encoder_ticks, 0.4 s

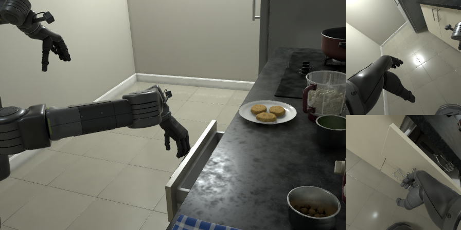R joints 100 54 -107 80 70 -85 120, 555 -433 24, 0 21 -98, 0 -98 -21, 38, tips 15 21 125, 21 73 125, 4 74 125, -13 73 122, -28 75 109. L joints 137 7 -83 95 -90 97 -92, 432 -71 376, 0 0 -100, -100 0 0, 96, tips 15 12 123, 21 -106 124, 4 -106 125, -13 -107 122, -28 -104 102. Torso joints 176. Camera -507 -927 715, 82 38 -42, 39 -92 -7
3189,2663,831,2959,2850,1077,3414,38,15,21,125,21,73,125,4,74,125,-13,73,122,-28,75,109,3603,2130,1099,3126,1028,3147,997,96,15,12,123,21,-106,124,4,-106,125,-13,-107,122,-28,-104,102,176

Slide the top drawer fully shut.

3177,2702,821,2854,2821,1133,3293,40,15,21,125,21,72,126,4,77,126,-13,73,122,-28,75,109,3603,2130,1099,3127,1028,3147,997,96,15,12,123,21,-106,124,4,-106,125,-13,-107,122,-28,-104,102,176
